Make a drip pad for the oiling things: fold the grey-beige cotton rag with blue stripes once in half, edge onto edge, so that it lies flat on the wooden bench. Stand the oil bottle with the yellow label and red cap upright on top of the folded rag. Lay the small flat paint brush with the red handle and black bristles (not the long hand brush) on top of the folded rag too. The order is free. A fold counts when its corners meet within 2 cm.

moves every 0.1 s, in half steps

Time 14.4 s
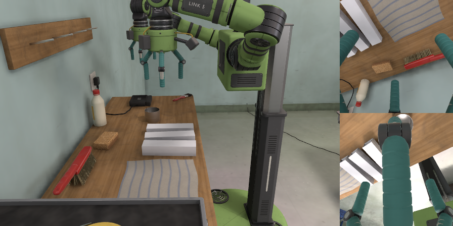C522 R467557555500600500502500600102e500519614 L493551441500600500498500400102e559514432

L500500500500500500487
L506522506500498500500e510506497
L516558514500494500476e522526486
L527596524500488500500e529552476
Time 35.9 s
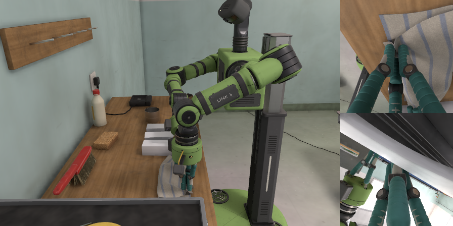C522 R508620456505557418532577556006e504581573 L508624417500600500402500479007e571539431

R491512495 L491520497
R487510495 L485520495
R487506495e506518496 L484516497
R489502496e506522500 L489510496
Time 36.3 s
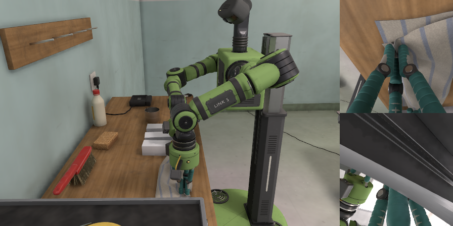C522 R506622455506557418532576556006e504582572 L506627416500600500402500479007e569542429

hold
hold
hold
hold
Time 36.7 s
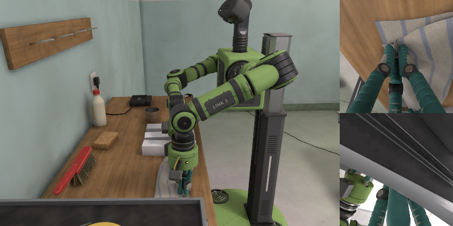C522 R506622455505557418532577556006e505584572 L505627416500600500402500479007e568542429

R501496504502498501510 L498500493500500500509
R499490508505498504521 L496498488500500500520
R498486512505496504500 L495498483
R499486510504496506520 L497500484500500500512
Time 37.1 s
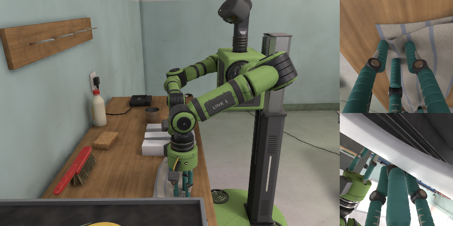C522 R506620457506559420530576558031e504583572 L505626414500600500402500479030e568543429

R499488510505496504500 L496502486
R502488507505498504504 L498502489500500500509
R500490506503498503500 L497502490
R501492504
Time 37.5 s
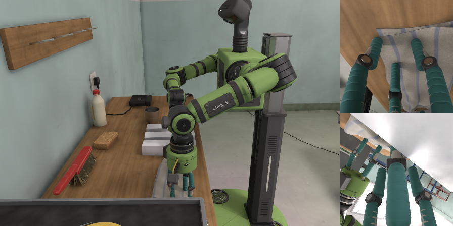C522 R506618458505561421527575560040e504580573 L505627412500600500402500479045e568544429

R499488508 L498500495
R499480515502500501500 L499496497
R497468522 L499486497
R498460531 L500472500
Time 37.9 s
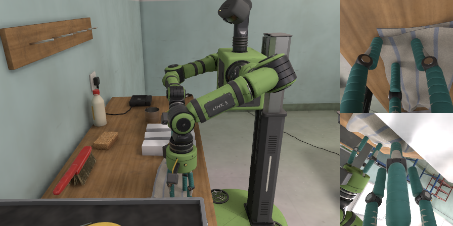C522 R505615460505562421527575560040e502578575 L504626412500600500402500479045e568544428

R497450539 L500448500
R498444544 L501434503
R499454534 L499444502
hold
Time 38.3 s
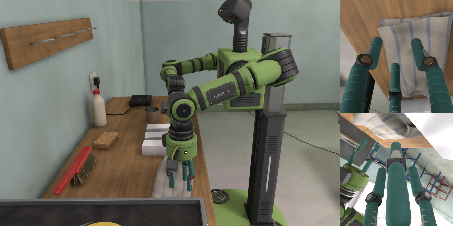C522 R505607467505562421527575560040e499574581 L504616412500600500402500479045e569541430

hold
hold
R498500499 L501500498
hold
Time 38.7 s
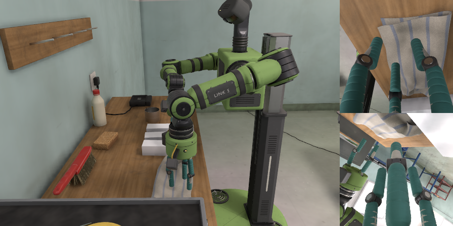C522 R505606467505562422527575561040e499573582 L504616412500600500402500479045e569541430

R499488510
R499468527
R499458559505506498500
R499462595511512493500
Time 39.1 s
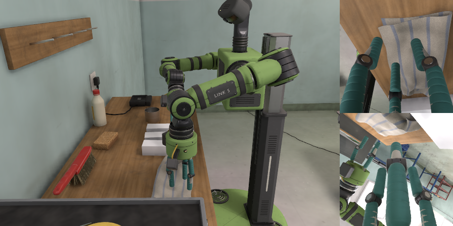C522 R505602472504563422528574561040e497571585 L504616412500600500402500479045e569541430

R498478622518520491500 L500490513496506499497e498486506
R499492637520524490500 L500476532491516497500e500472511
R499502644523526489504 L502468554486526493496e503462516
R499506648523526489500 L502472573482530492500e502460518
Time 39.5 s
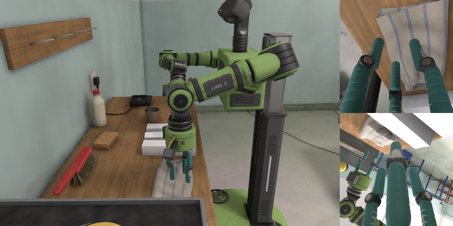C522 R504600494498570429540566564044e494564601 L504612417502600495401501488041e570537431

R499508648524526487505 L505482584482532492500e496464518
R499508648524526487500 L503492590482534492500
R498508645524524487504 L503498590482534492496
R500508646524524487500 L504500591482534492500
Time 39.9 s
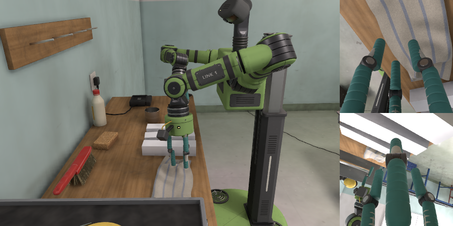C522 R504601518494579439554555564051e496560620 L505611431505598483400506507037e568532434

R500508646525526488503 L504502591482534492500
R501508649525526488500e539476607 L504504592482534492500e457480515
R499508648525526490503e545476607 L503510590482534492500e445480517
R499508648523526489500e554482606 L502520585482532492500e434480519
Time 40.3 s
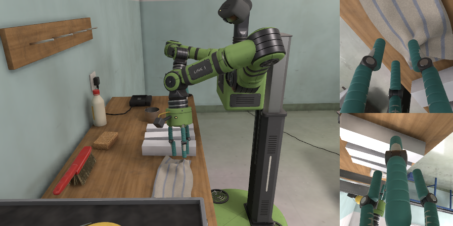C522 R504602542490586451566543562057e501557638 L506612446505596471404513525037e562528436

R500508646524526487503e561488606 L502530573484530492500
R502508647524526487500e568492598 L501540553487526494500
R502508647524526487503e575496596 L500538532491520495500
R502508647525526488500 L501526515
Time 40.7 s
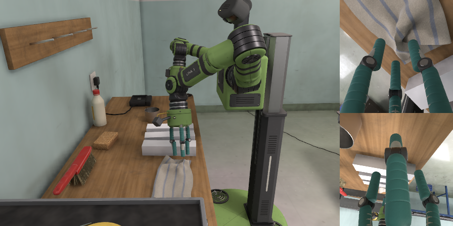C522 R504603566490592463577531556063e512555655 L506618455504593463409519537037e551527439

R501508649525526488503 L500512506
R501506649524526487500
R501506649524526487500
R501506649524526487500
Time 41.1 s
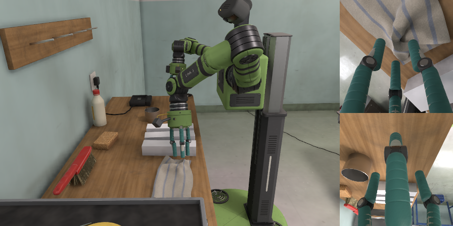C522 R504604590491597476586519547066e527557669 L506618455504593463409519538037e549527440

R502506647524526487500
R502506647524526487500
R502510647525526488500
R502516647525526488500
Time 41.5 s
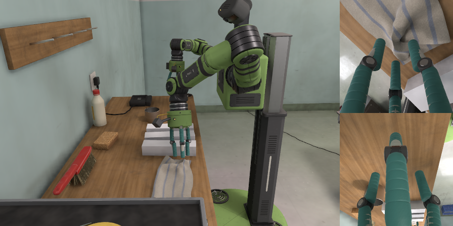C522 R504605614495599490593508535066e542560677 L506618455504593463409519538037e549527439

R501536636523522489500
R501562619518518491500
R502584592513512494500
R500594559
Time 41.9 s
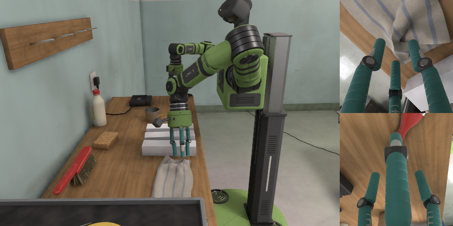C522 R504613631499600498596501527066e553565681 L506618455504593463409519538037e549527439

R502580530
R500550513
R501522504
hold
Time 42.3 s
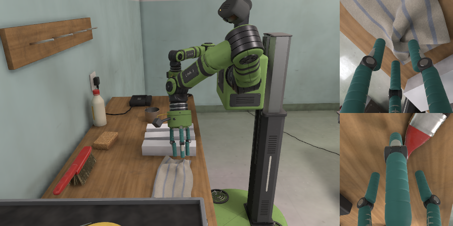C522 R504623634500600500597500526066e556567682 L506618455504593463409519538037e549527439

hold
hold
L499514497500504500500
L497526497
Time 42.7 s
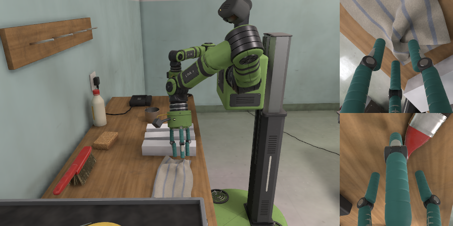C522 R505623635500600500597500526066e556567682 L506619455504593463410519538037e549527439

L499534497500504500500
L498534499
L498526499
L500518500500502500506
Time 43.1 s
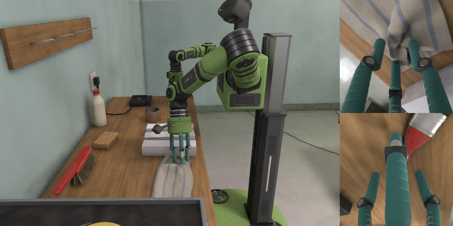C522 R505623635500600500597500526066e556567682 L505624455503593463410519540037e546529439

L497510501500506500500
L496504501500510500513
L493502502500512500500
L491502501500514500513
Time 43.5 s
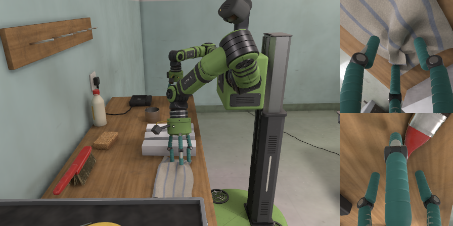C522 R505623635500600500597500526066e556567682 L505625455501593462412519544056e545530439

L489502500500514500500
L489502500500514500511
L489502500500512500500
L490504499500510500508
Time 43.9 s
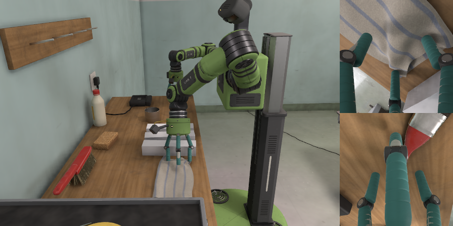C522 R505623635500600500597500526066e556567682 L503625455499593462416519551076e545530439

L492504499499508502500
L494502500
L496500501
L496494501500502500500
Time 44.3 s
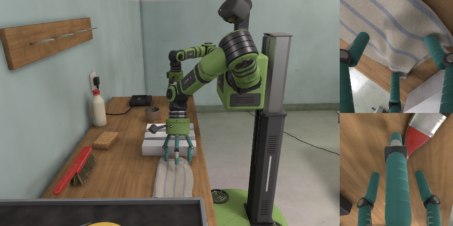C522 R505623635500600500597500526066e556567682 L502625455497593462417519553080e545530439

L498484499
L498470499
L500450500
L500438500
